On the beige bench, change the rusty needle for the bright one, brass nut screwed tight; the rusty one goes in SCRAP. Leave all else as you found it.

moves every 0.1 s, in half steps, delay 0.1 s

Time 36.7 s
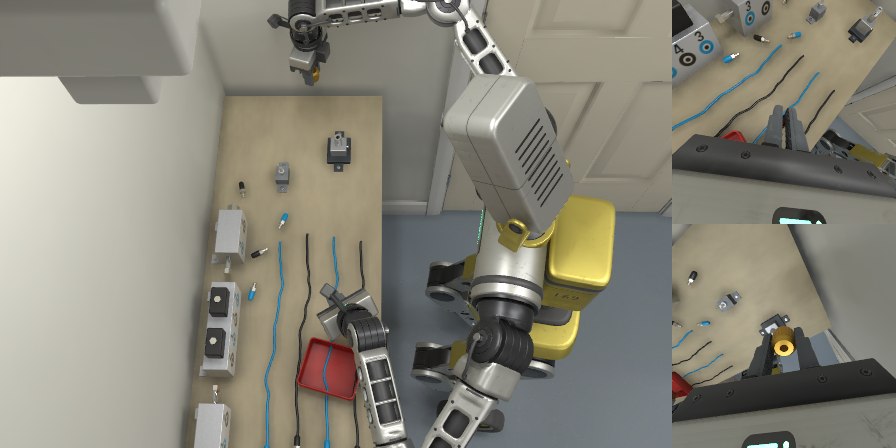C567 R465833486501600500534500594029e536771484 L475857358466575557586500552007e514827261

L499508390494492495500
L497514391492494496500
L497528401494494499500
L498542415497496500500
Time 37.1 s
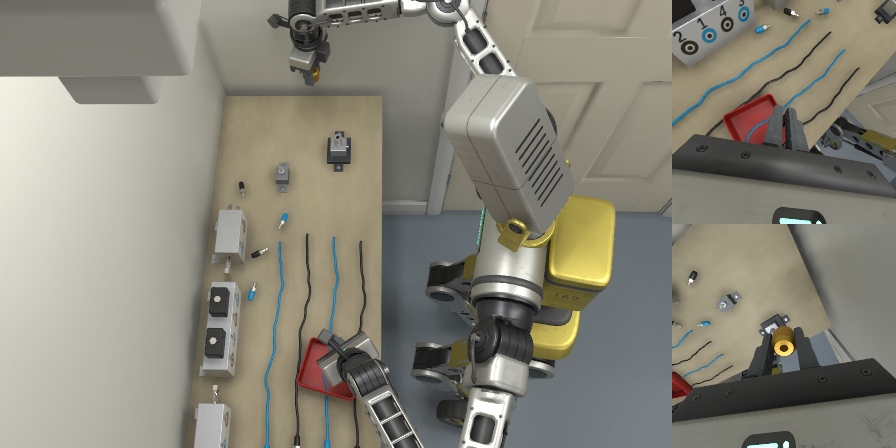C567 R465832486501600500534500594029e536771484 L475860335465578552583500556007e532804248

L500544438
L500536463
L500522483
hold
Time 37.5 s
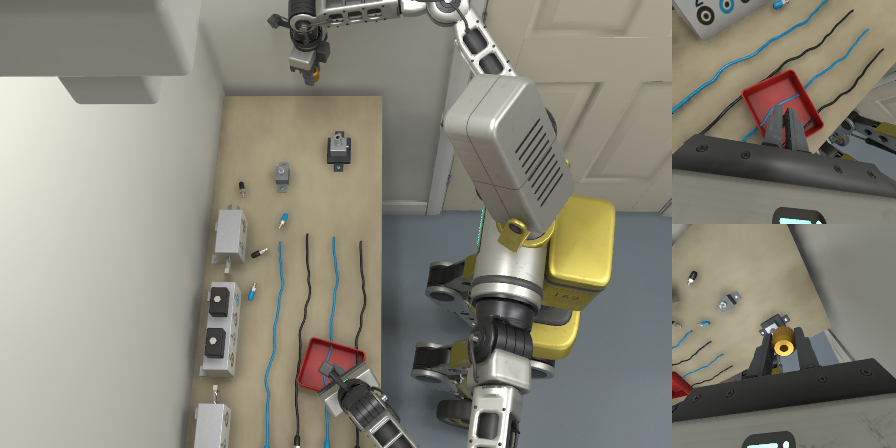C567 R465832486501600500534500594029e536771484 L475868323465578551582500557007e538793247

hold
hold
L502518503
L502538506
L502544506499500498500
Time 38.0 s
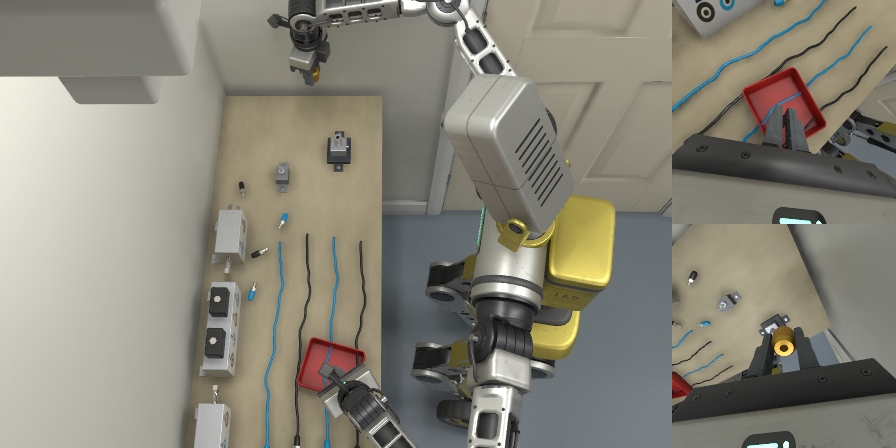C567 R465832486501600500534500594029e536771484 L475870323465578551582500557007e538794247

L504540505
L504524502
L500508500500500500534
hold
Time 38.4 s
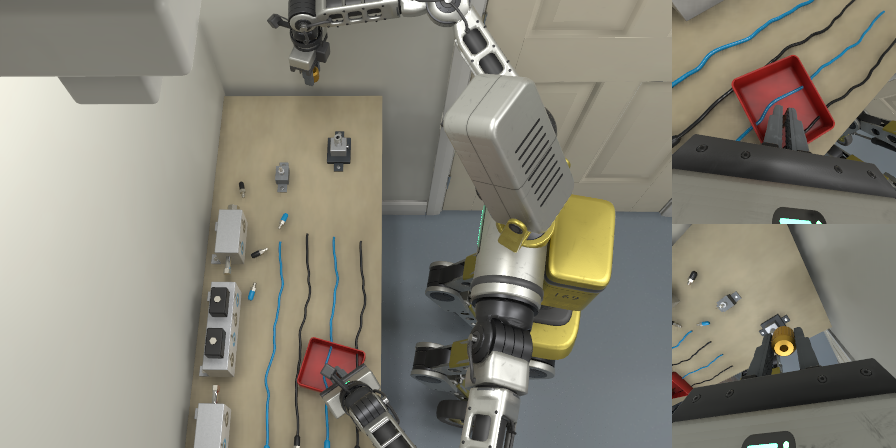C567 R465832486501600500534500594029e536771484 L476878324465579551582500557007e535800247

hold
hold
hold
hold
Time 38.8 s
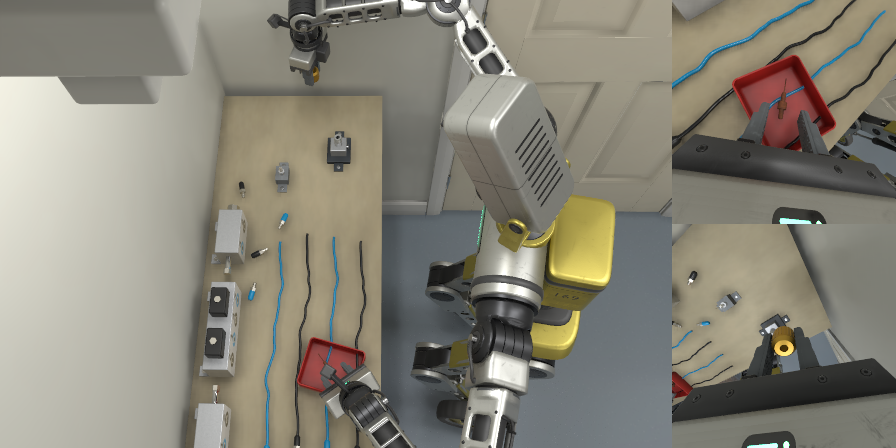C567 R465832486501600500534500594029e536771484 L476878324465579551582500557041e535800247

L501480504
L499456508
L495434521
L493422537
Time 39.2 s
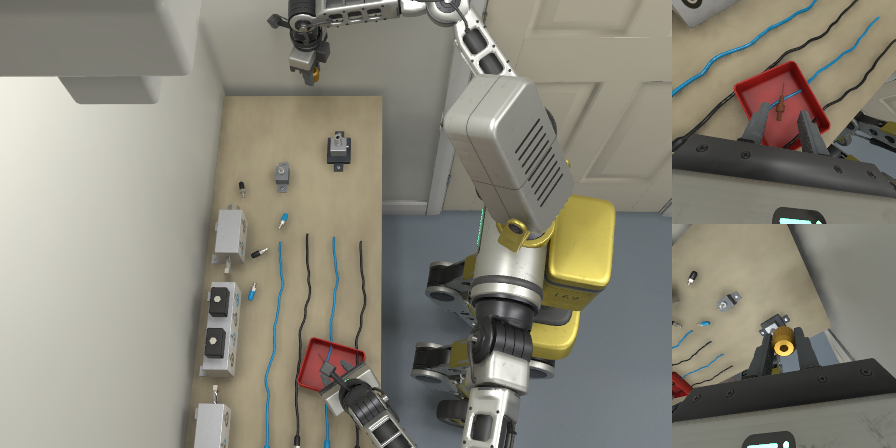C567 R465832486501600500534500594029e536771484 L475873325465579551582500557041e536798247

L485436565502500503500
L478460590506500505500
L473482603508500504500e424616535
L473494606508500504500e417614555
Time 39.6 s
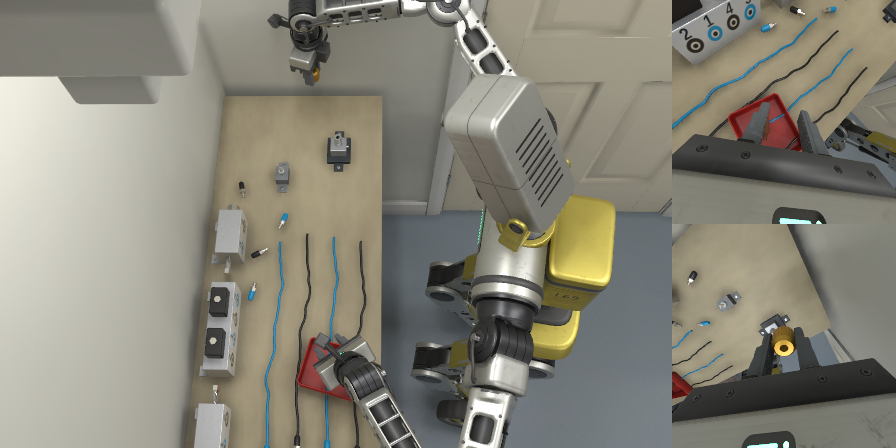C567 R465832486501600500534500594029e536771484 L473860338464577552582500557041e530807249

L474500608506500505500e418604571
L474502608507498507500e425592581
L475502609509498506500
L477500608508500504500
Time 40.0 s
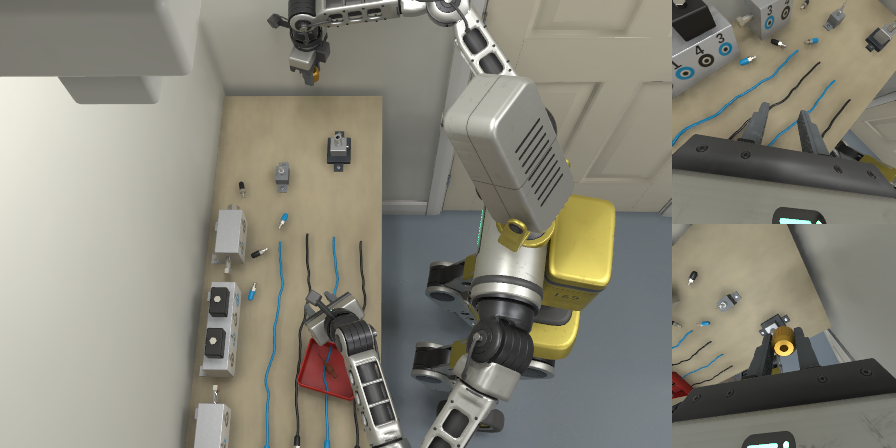C567 R465832486501600500534500594029e536771484 L467860362461573556582500557041e512830264

L476500606506500505500
L476502606506500505500
L475500609509500506500
L475500609509500506500
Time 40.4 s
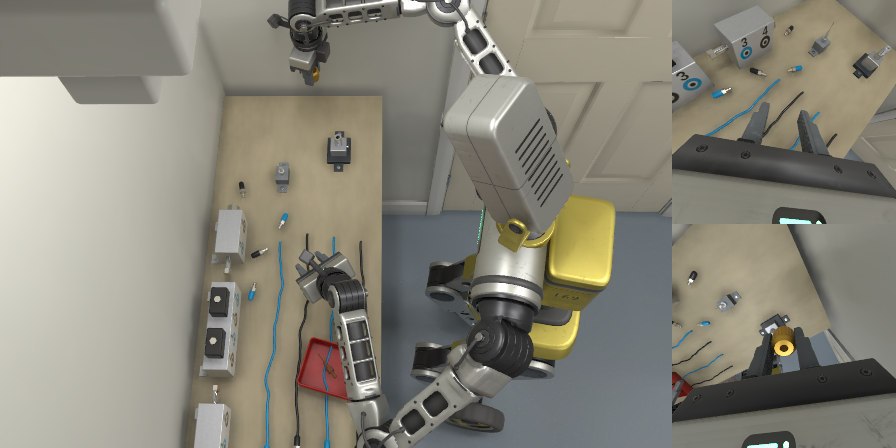C567 R465832486501600500534500594029e536771484 L461860385458569559582500557041e500843285

L476502606508500504500
L476500606506502505500
L476500606507502507500
L476502606509500506500
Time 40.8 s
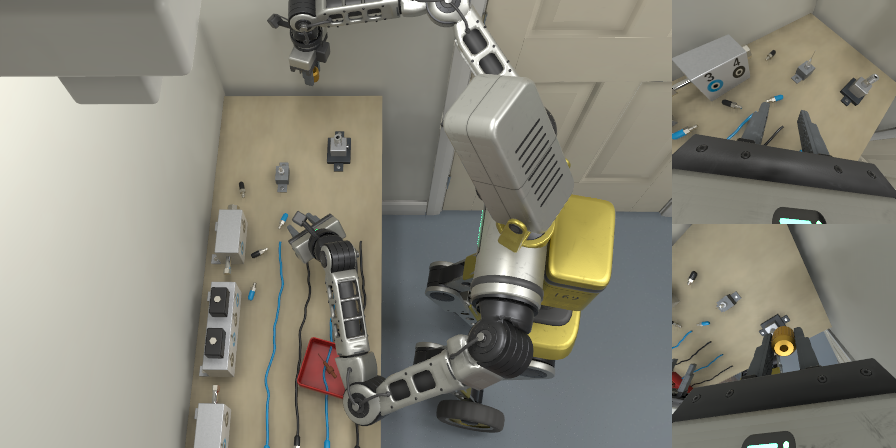C567 R465832486501600500534500594029e536771484 L456860409456564563582500557041e495847307

L473502606509500506500
L473508603508500504500e496488590
L472526592505500504500
L472544574505500504500
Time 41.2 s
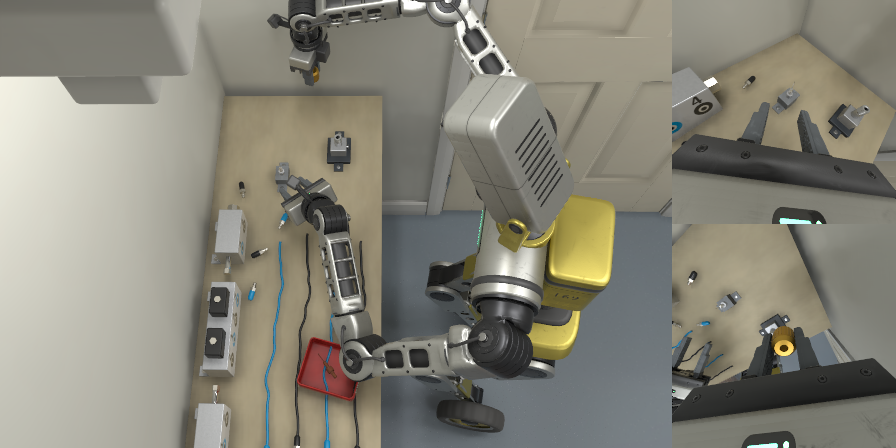C567 R465832486501600500534500594029e536771484 L450861432454559567582500557041e493846328

L476548549
L483542525
L490524507
L498508501
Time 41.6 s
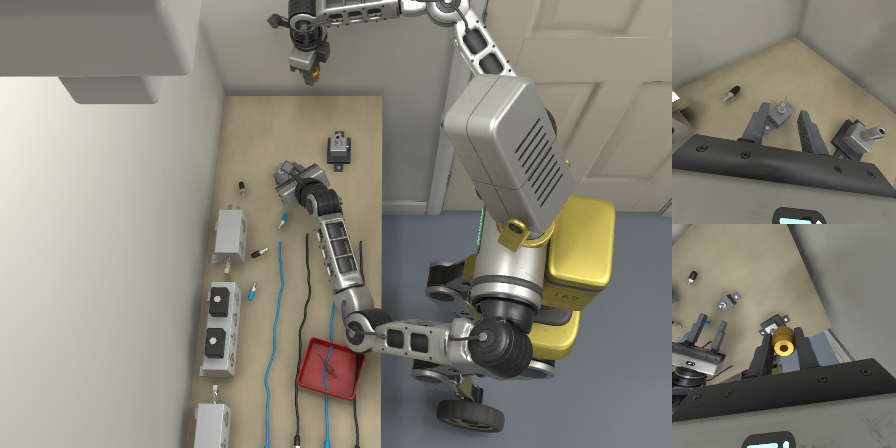C567 R465832486501600500534500594029e536771484 L445870444453557568582500557041e495846339

hold
hold
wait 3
L489512513500500500486
L482522526
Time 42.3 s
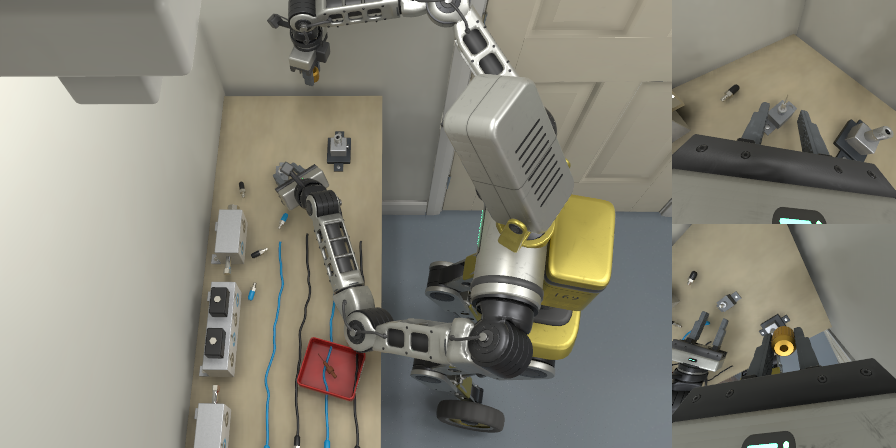C567 R465832486501600500534500594029e536771484 L445871445453556568582500557041e496846340

L481526531
L483522527
L489512515
hold
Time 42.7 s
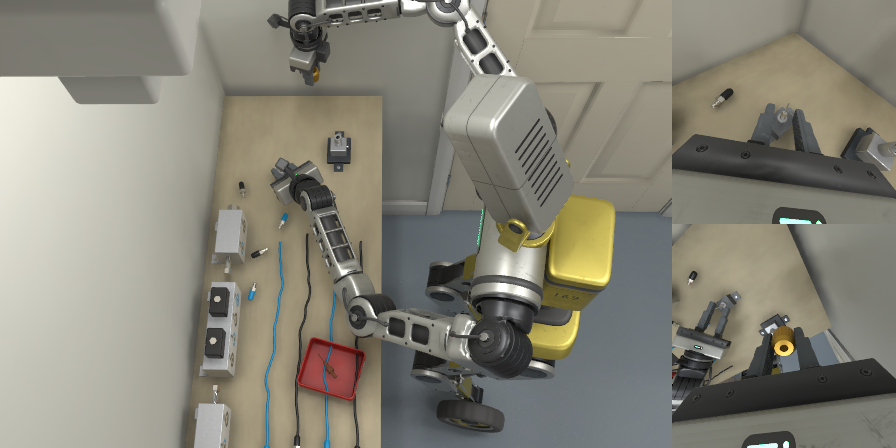C567 R465832486501600500534500594029e536771484 L441876450453556568582500557027e497843347

hold
L500500500500498500474
hold
L500500500500500500500
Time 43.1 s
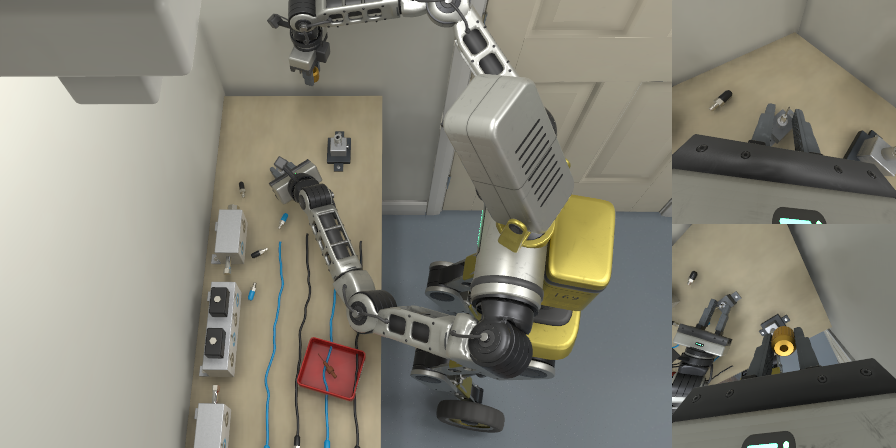C567 R465832486501600500534500594029e536771484 L440876451453556568582500557012e497843348

hold
hold
hold
L500484500
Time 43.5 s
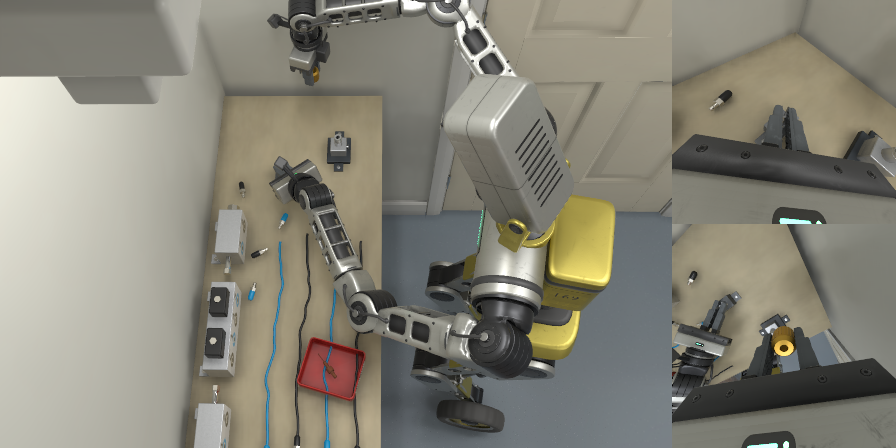C567 R465832486501600500534500594029e536771484 L440876451453556568582500557006e497843348

L500466500
L501452502
L509446506500502500500
L536452519500510500500
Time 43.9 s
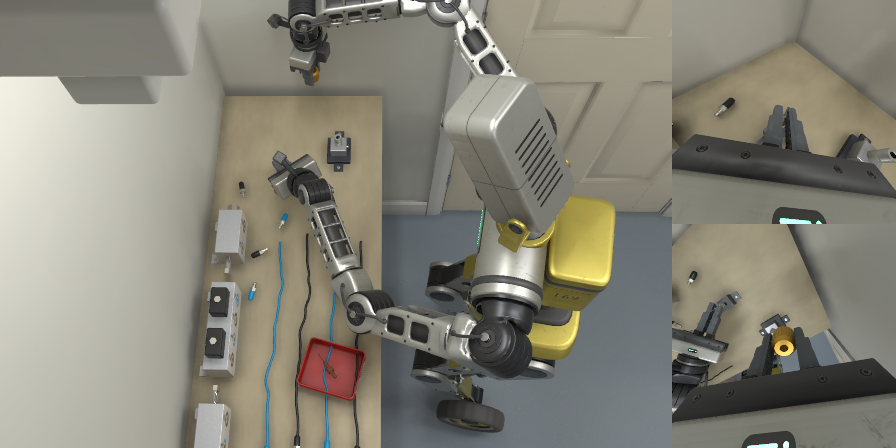C567 R465832486501600500534500594029e536771484 L441869451453556568582500557006e496842348

L561464530500518500500
L577470541500524500500
L584470545500526500500
L587470545500526500500
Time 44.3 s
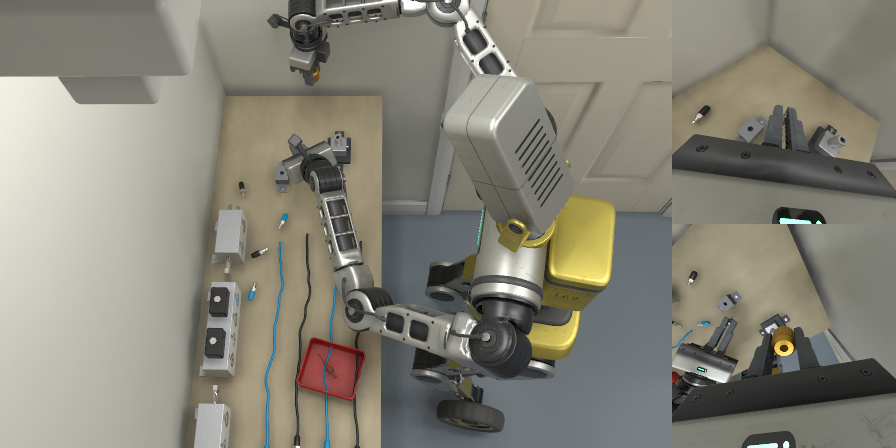C567 R465832486501600500534500594029e536771484 L454861458463556574589500545006e495840349

L585474542500526500500
L577484538500524500500
L562496531500518500500
L542510521
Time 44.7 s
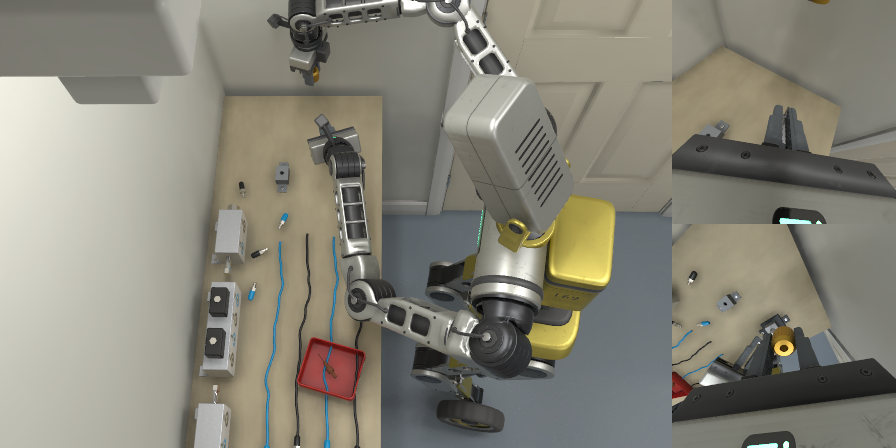C567 R465832486501600500534500594029e536771484 L472856467476557579596501528006e496838353

L525520511
L512514506502502499500
hold
L499500498500500500500
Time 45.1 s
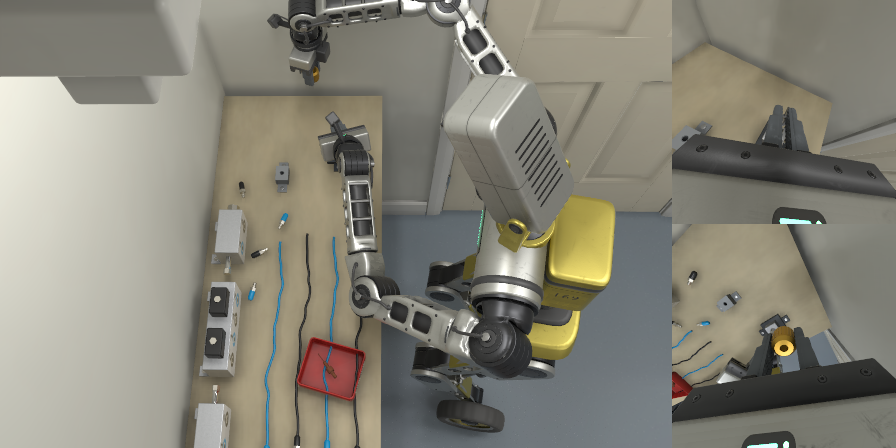C567 R465832486501600500534500594029e536771484 L477859470479556580597500525006e498840355

hold
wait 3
L501502502
L501506502
L501508502
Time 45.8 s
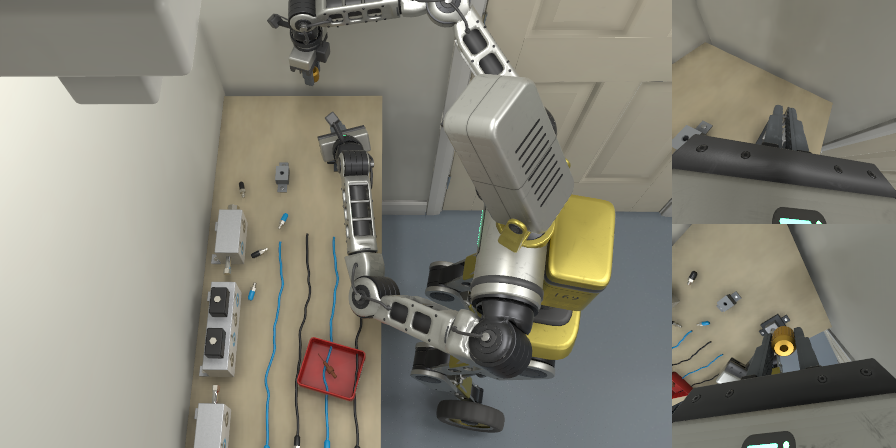C567 R465832486501600500534500594029e536771484 L477859469479556580597500526006e498840355

L500508500
L500510500
L500512500
L500514500
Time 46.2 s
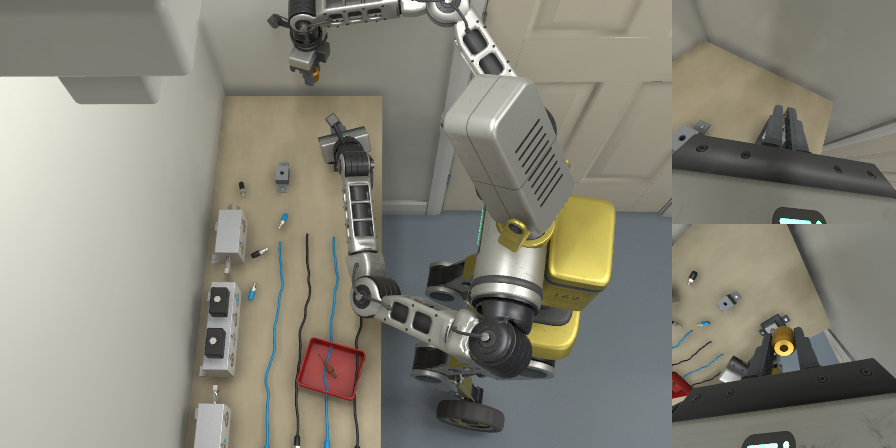C567 R465832486501600500534500594029e536771484 L477861470479556580597500526006e499840355

L500512500
L500510500
L500510500
L500508500
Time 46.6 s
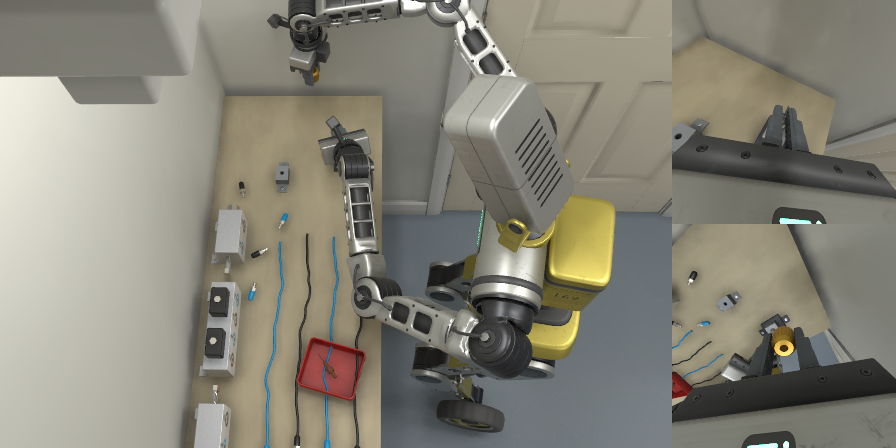C567 R465832486501600500534500594029e536771484 L477864470479556580597500526006e499841355

L500504500
hold
hold
L500504500499500498534
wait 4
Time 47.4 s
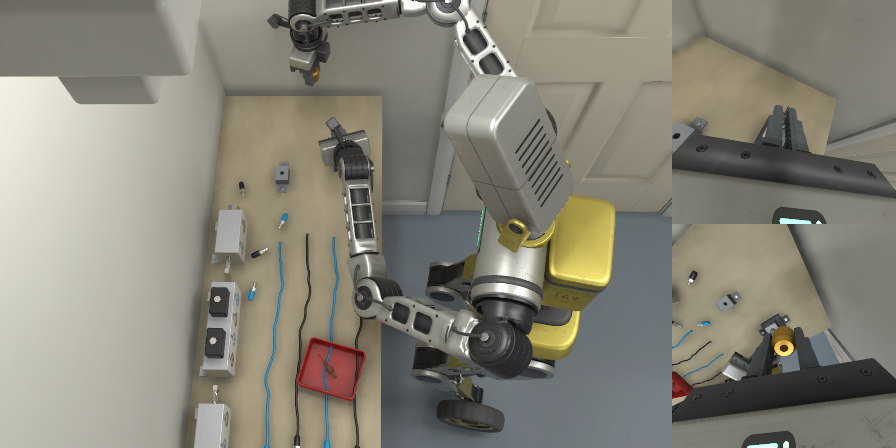C567 R465832486501600500534500594029e536771484 L477864470479556580597500526006e500842355

hold
hold
hold
L503492490
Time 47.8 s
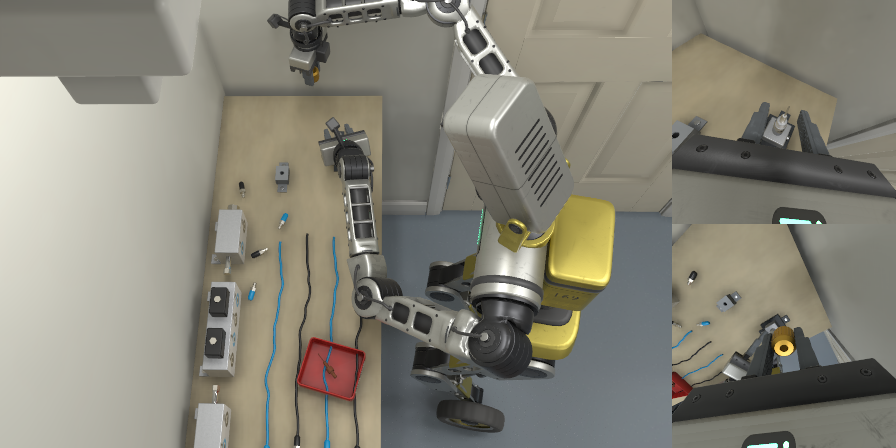C567 R465833486501600500534500594029e536771484 L477865470479557580597500526040e500842355

L507482475
L509470454500500500540
L510458431500498500540
R504504492501496502500 L501456416500496500540
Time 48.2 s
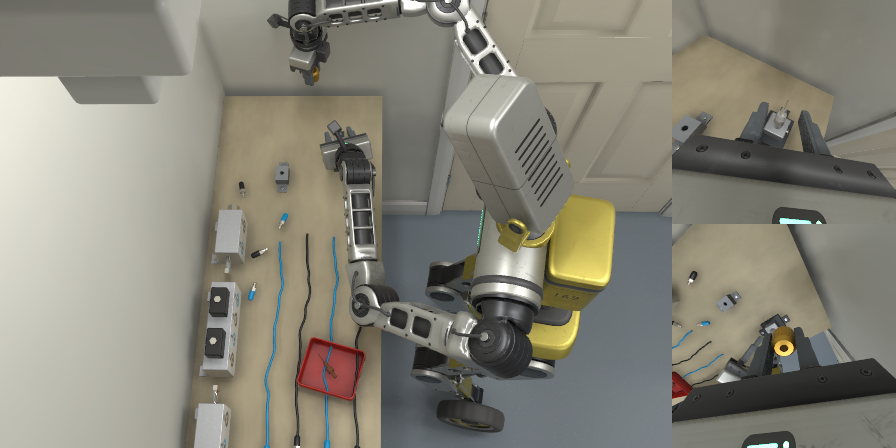C567 R465832486501600500534500594029e536771484 L478861464479556580597500526058e498843350

R512512482501490502500 L488462405497492500530
R524522468500482500500 L477468400496488498500
R535534453500474500500 L472470400496488498500
R541542443500468500500e525508521 L471470398497488500500
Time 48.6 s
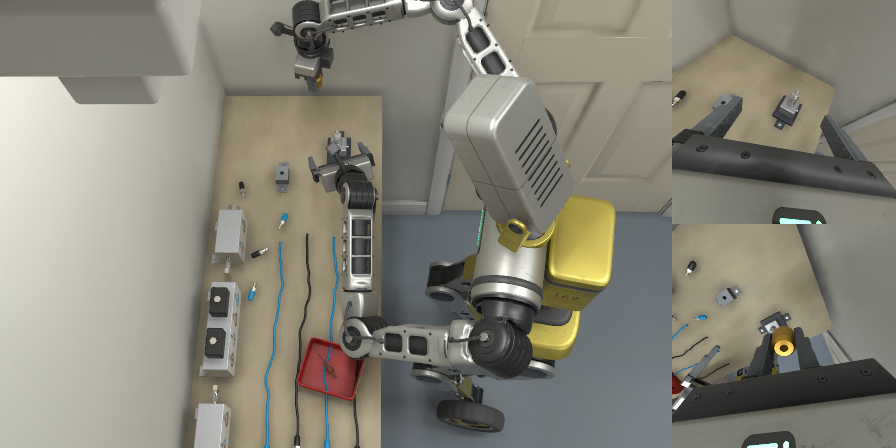C567 R467835482500600500527500596029e539770485 L476853444474557578595500531110e493845333

R541546441498466501500 L471470398497488500500
R535552450498472501500 L470472401496488498500
R524560465500482500500 L470474403496488498500
R512568482 L473476418497490500500
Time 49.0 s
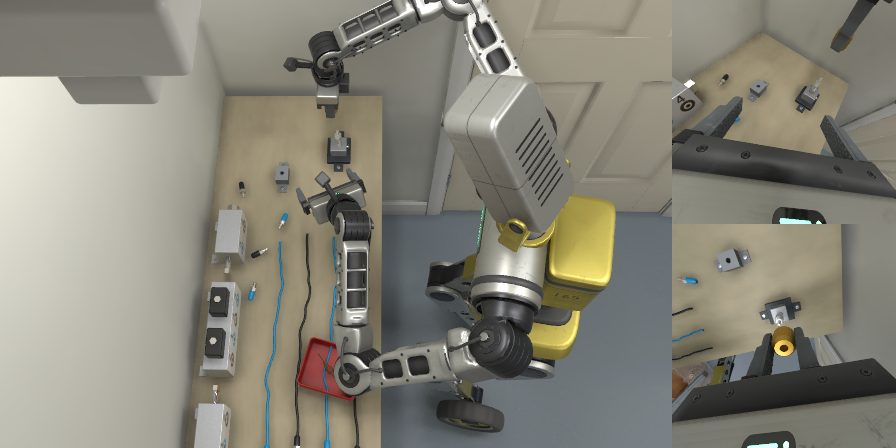C567 R476845470499600500504500600029e543772489 L470846422468559574592500540110e491843316

R503574493500498500500 L482484441499492498500
R502570499 L490490465499494498500
R500560500 L495496486
R501546502
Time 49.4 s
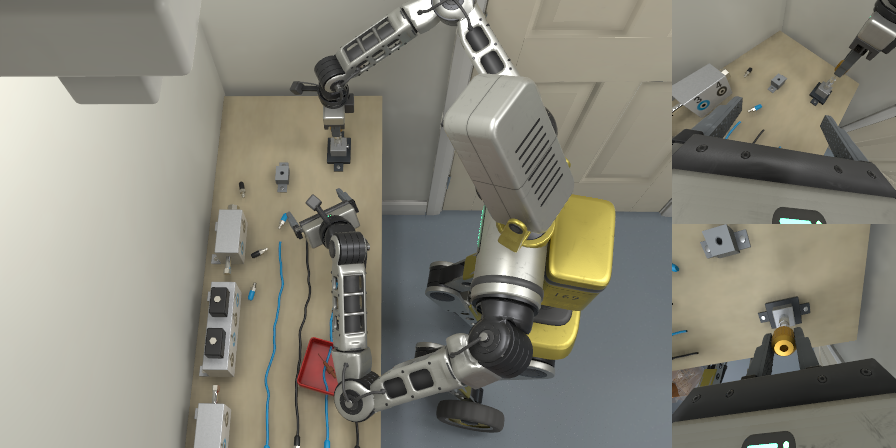C567 R477861468500600500500500600029e540777489 L466842409464560571589500545110e491841305

R500534500
R500526500 L500500500
R500524500
R498516501
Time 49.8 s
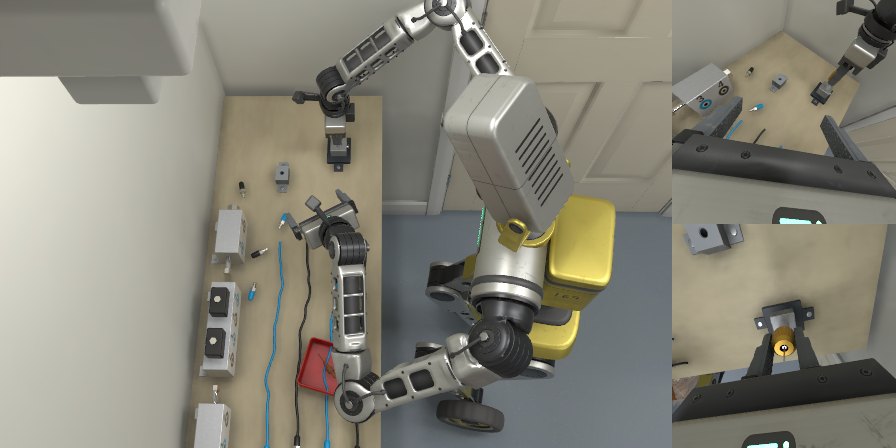C567 R477870468500600500500500600029e537780489 L466842409464561571589500546110e491841305

R498508501
R498504501
hold
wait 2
R498504501500546500500e500502500
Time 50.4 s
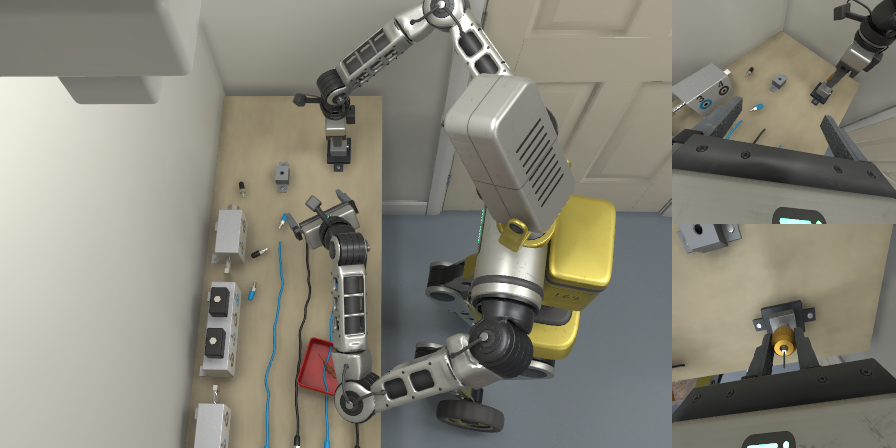C567 R478871468500600500500500600029e537781489 L466842409464560571589500546110e491841305

R498504501500592500500
R498504501498610501500
R498504501498612501500
R498504501498614501500
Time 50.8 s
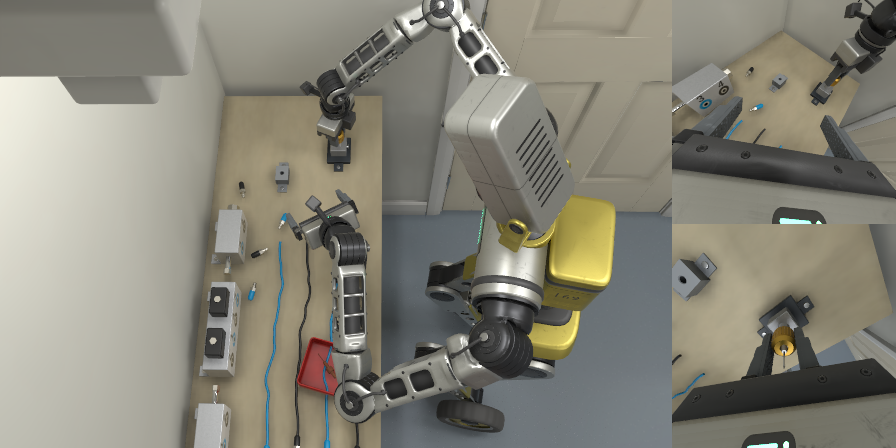C567 R478871468500600500551500586029e536780488 L466842408464560571589500546110e491841305

R497504500498614501500
R497504500498614501500
R497504500498612501500e493490490
R498504501498612501500
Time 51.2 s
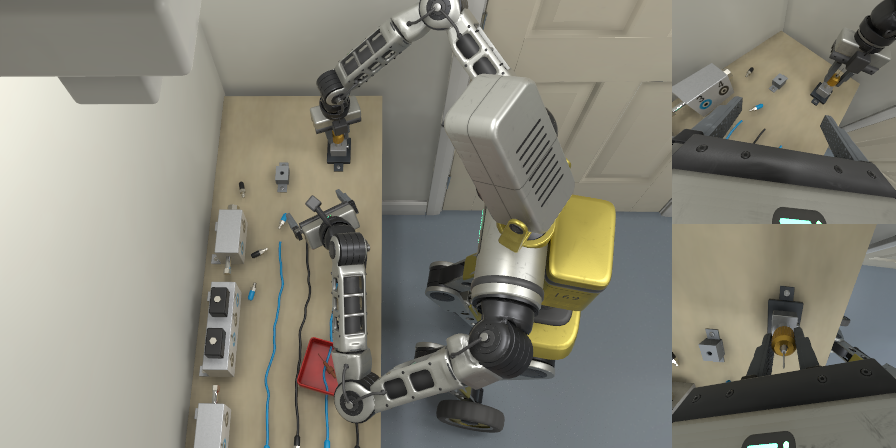C567 R478871468500600501598500519029e534776485 L466842409464560571589500546110e491841305

R498504501498614501500e496494495
R497504500498614501500e499498498
R497504500498614501500e500502500
R497504500498612501500e500500500 Le498494497
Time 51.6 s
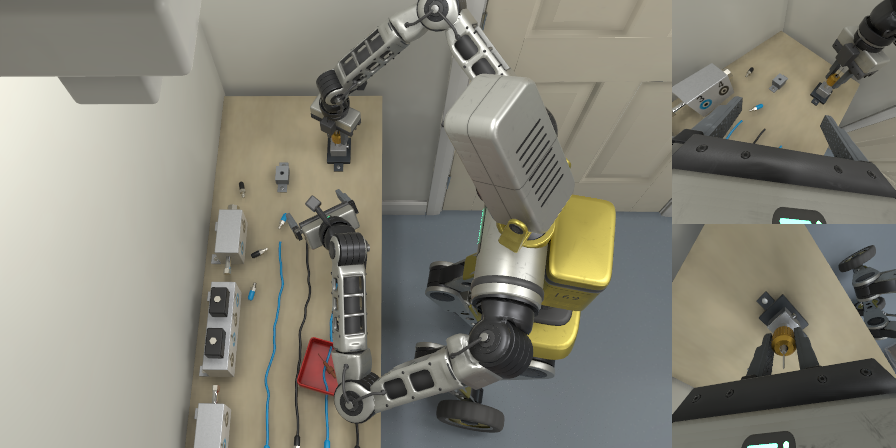C567 R478871468500600501580500440029e533774483 L466842409464560571589500546110e491841305

R497504500500612503500e501500502
R497502500500614503500e500500500
R497502500500614503500e501502502
R498502501500612503500e500500500
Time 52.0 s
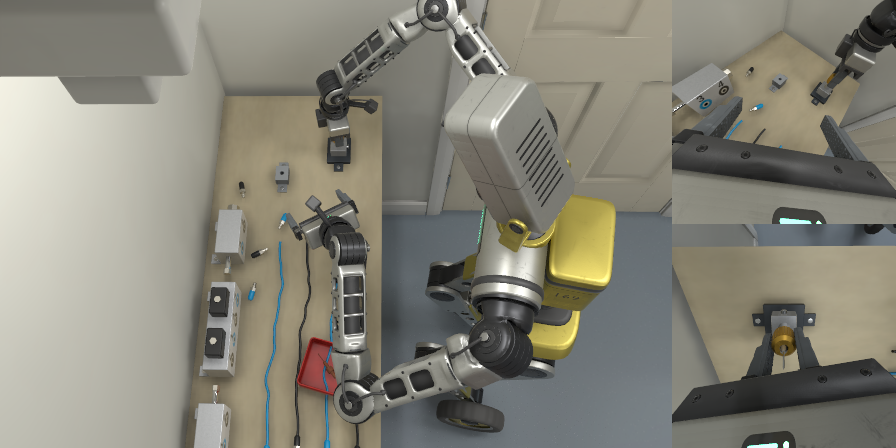C567 R478871468500600500509500400029e533774483 L466842409464561571589500546110e490841305

R498502501500612503500e498504501
R498502501498614501500e499500498
R497502500498614501500e501502502
R497502500500612500500e500500500
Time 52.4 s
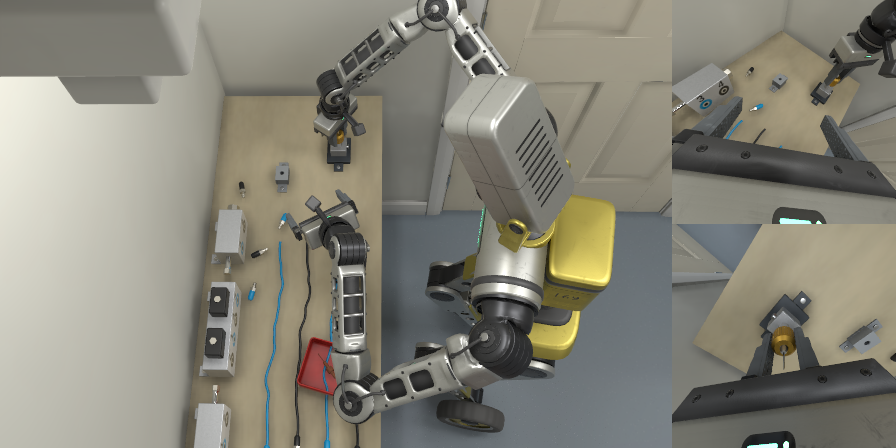C567 R478871468500600500432500427029e533774483 L466842409464561571589500546110e490841305

R498502501500612500500e502502503
R498502501498614501500
R498502501500614500500e500500500
R498502501500612500500
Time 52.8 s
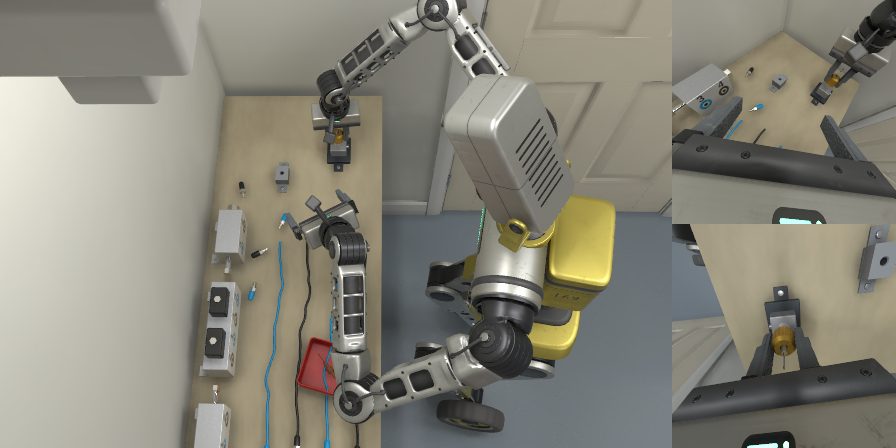C567 R478871468500600500400500501029e533773483 L466842409464560571589500546110e490841305

R498502501500604500500e494492492
R498502501500566500500
R498502501500526500500
hold
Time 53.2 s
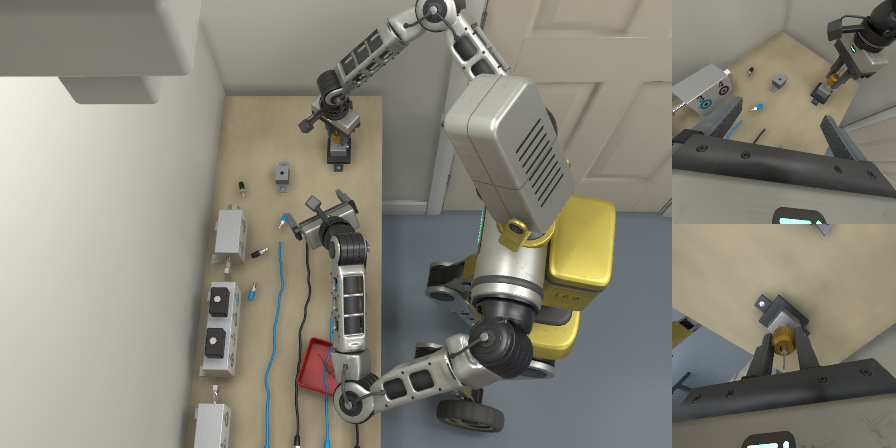C567 R478872468500600500424500565029e533772482 L466842409464560571589500546110e490840305

hold
R500500500
hold
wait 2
R498500501500488500512
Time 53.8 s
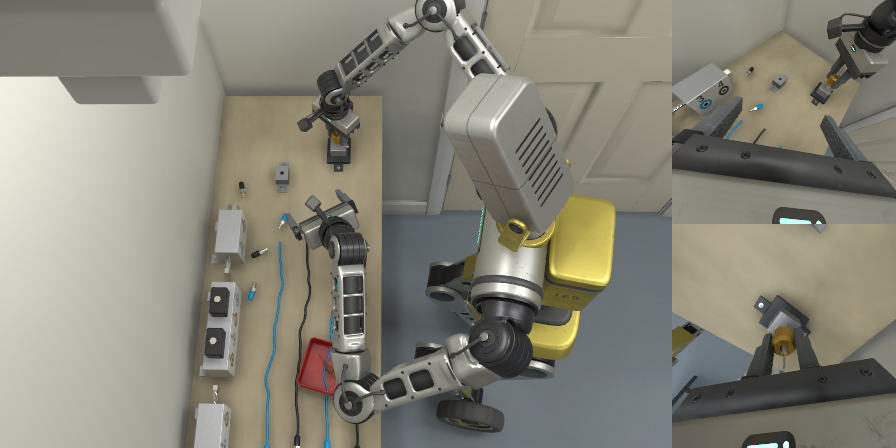C567 R478872468500600500426500567029e533772482 L466842409464561571589500546110e490840305

R498502501500470500500
R498502501500438500500
R500500500501410502500
R500500500501398502500
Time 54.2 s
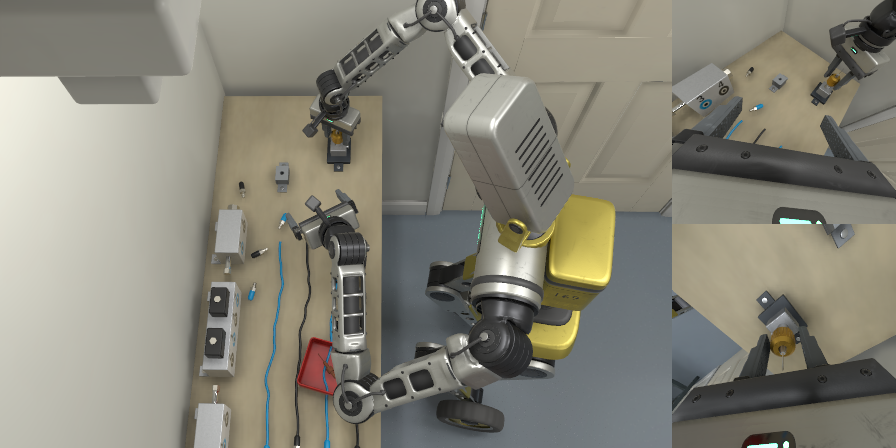C567 R477872468500600500408500539041e533773483 L466842409464561571589500546110e490840305

R500500500500394500500e510522517
R500500500500394500500
R500500500500394500500
R499500498500394500500
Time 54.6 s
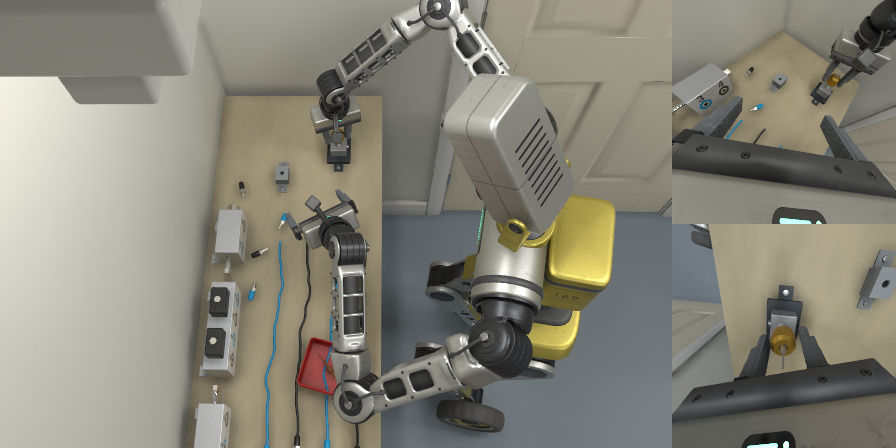C567 R477872468500600500408500462041e535777486 L466842409464561571589500546110e490841305

R500500500501394502500e505518511
R500500500501394502500
R500500500500394500500
R500500500502394499500
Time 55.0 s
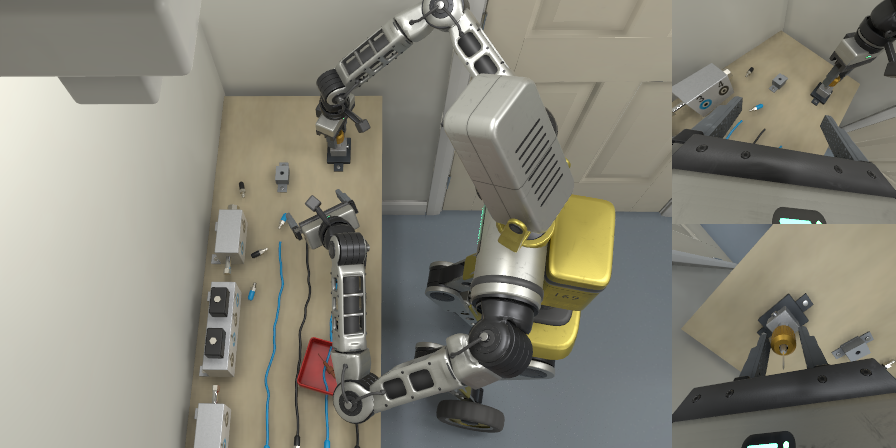C567 R477872468499600500463500407041e536780488 L466842409464561571589500546110e490841305

R500502500501394502500e500500500
R500500500500394500500
R500500500500394500500
R500500500500394500500e500498500
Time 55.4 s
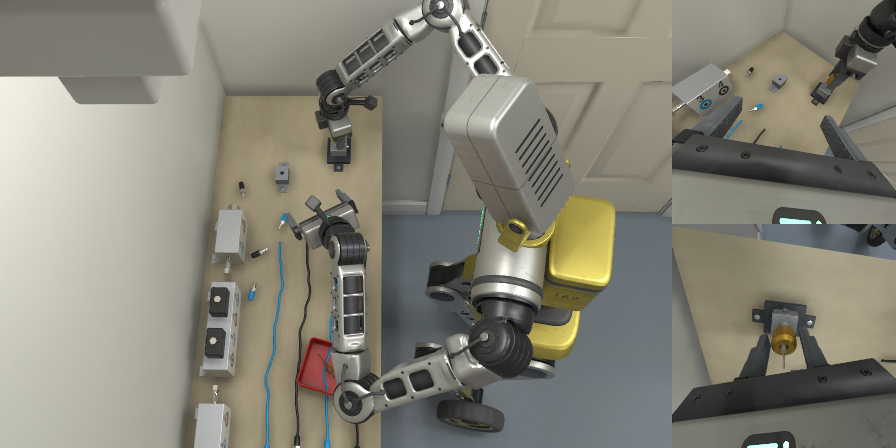C567 R477872468500600500541500409041e536781489 L466842409464561571589500546110e490841305

R500500500500394500500
R500498500501394502500
R501502502501396502500e499498498
R500500500500396500500
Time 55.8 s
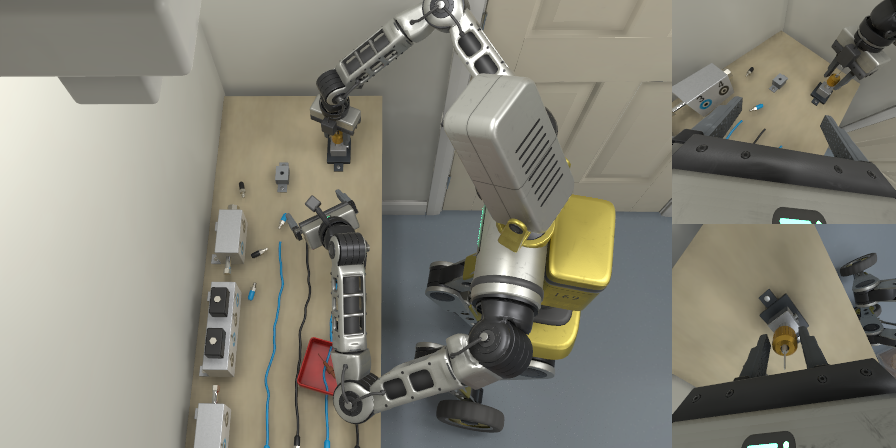C567 R477872468499600500594501465041e537781489 L466842409464561571589500546110e490840305

R499498498502394499500
R500500500502394499500e500500500
R500500500500394500500e498496497
R500500500500394500500
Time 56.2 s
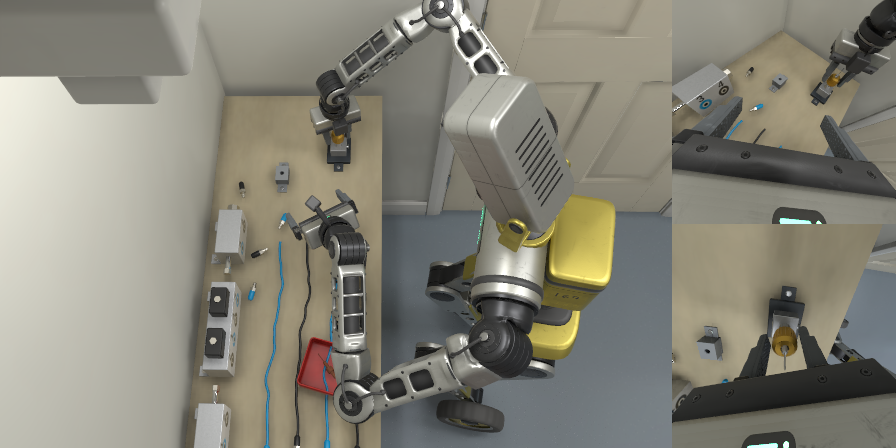C567 R477872468500600500591500542041e536781489 L466842409464561571589500546110e490840305

R500500500500400500460
R500502500500432500500
Re496492495
R500500500500536500500
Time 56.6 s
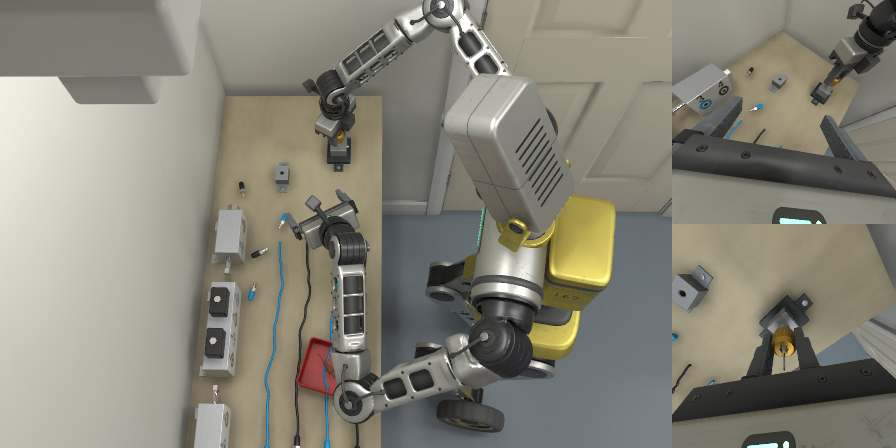C567 R477872468500600500551500586028e537782489 L466842409464561571589500546110e490841305

R500500500500586500500
R499500498498608501500
R497500500498612501500
R497500500498612501500e494488492
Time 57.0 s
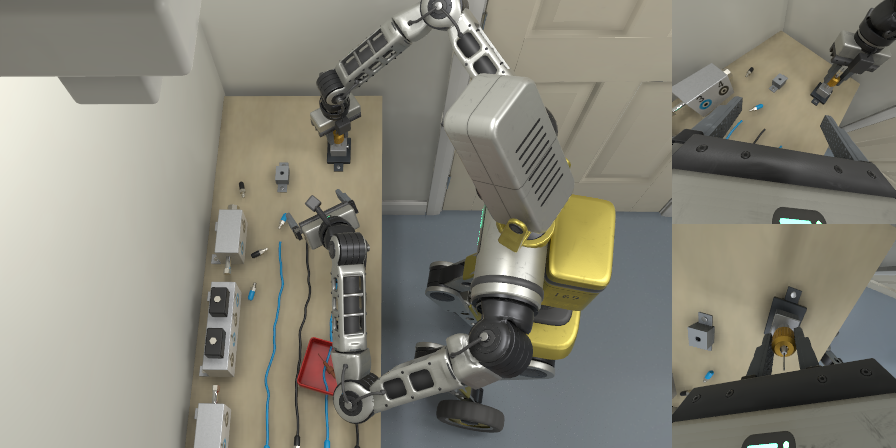C567 R477872468500600500592500540029e535778487 L466842409464561571589500546110e490840305

R497500500498610501500
R497500500498612501500
R497500500498612501500
R497500500498612501500e497492492
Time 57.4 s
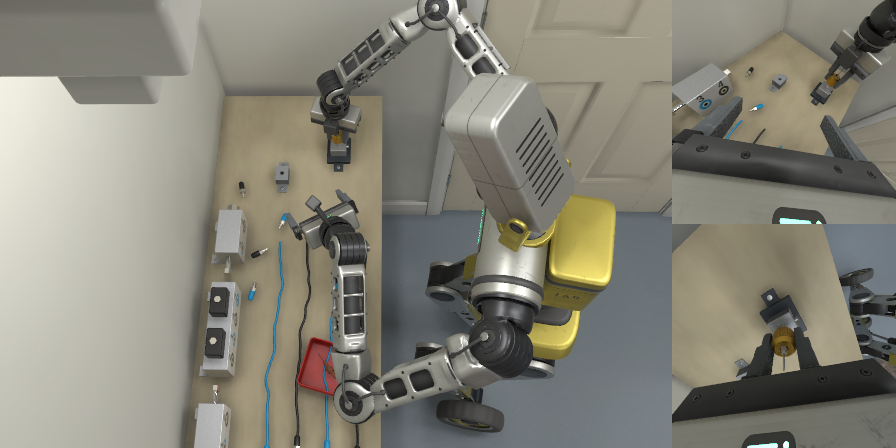C567 R478872468500600500591500459029e534775484 L466842409464561571589500546110e491840305

R497500500498612501500e502504503
R497500500498612501500e501502502
R497500500498610501500e502504503
R496500501498610501500e500500500
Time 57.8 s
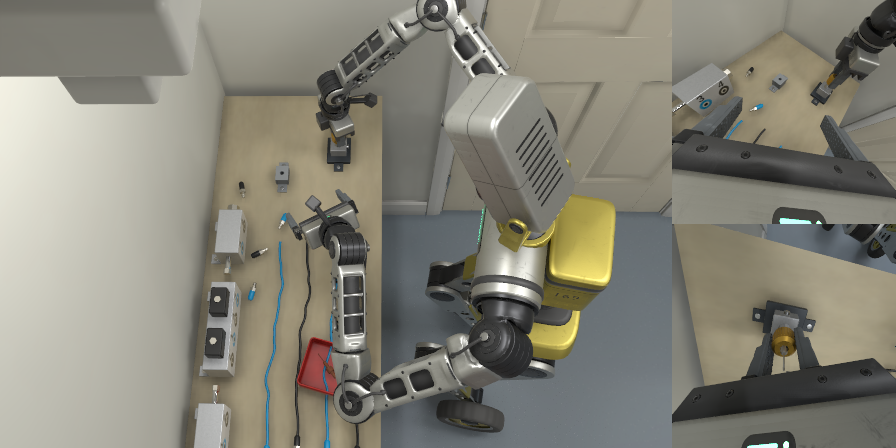C567 R478872468500600500530500405029e533774483 L466842409464561571589500546110e490840305

R496500501498612501500e501502502
R496500501498612501500e500500500
R496500501498612501500e502502503
R496500501500612503500e501500502
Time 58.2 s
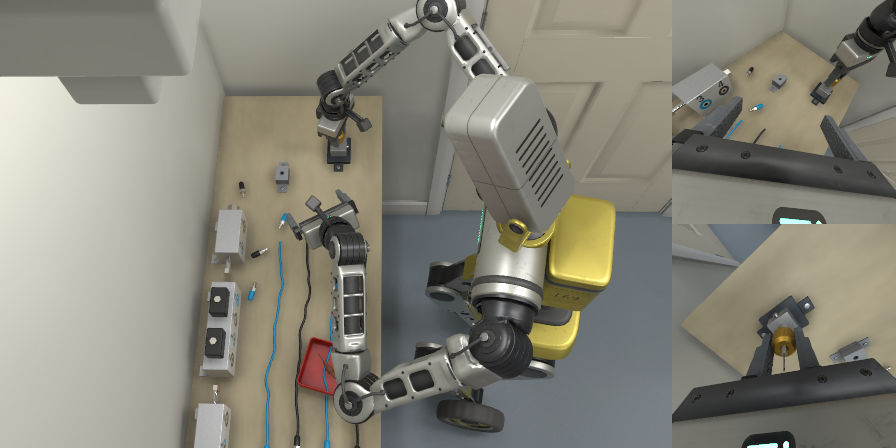C567 R478872468500600500450500413029e533774483 L466842409464561571589500546110e490841305

R496500501500612503500e502502503
R497500502498612501500e502502503
R497498502498612501500e502504503
R497498502501612502500e501500502
